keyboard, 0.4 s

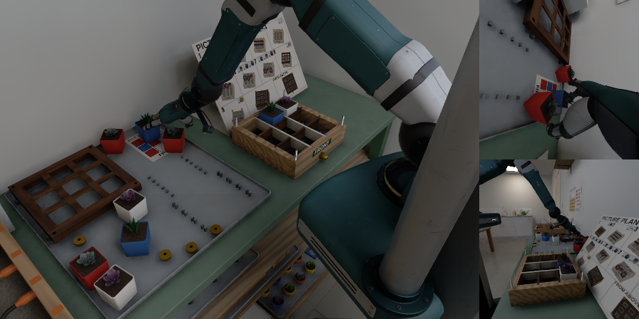R -178 637 906, 8 82 57, -100 8 2, 86, tips 15 27 124, 27 143 97, 4 114 124. Base. Camera 730, -1 65 76, 100 1 0

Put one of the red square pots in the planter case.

> x4 thumb 1 16 0
